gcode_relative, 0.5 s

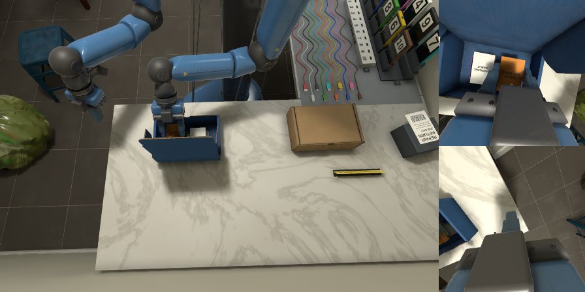R 531 -206 126, 25 7 -97, 25 -97 0, 0. L 449 35 95, 44 29 -85, 54 -84 -1, 51. Base. Camera 617 321 857, -26 -16 -95, -50 87 -1

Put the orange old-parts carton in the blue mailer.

T2 G91 G1 X-0.4 Y1.3 Z-47.7 A0.0 B0.0 C0.0 S47.4
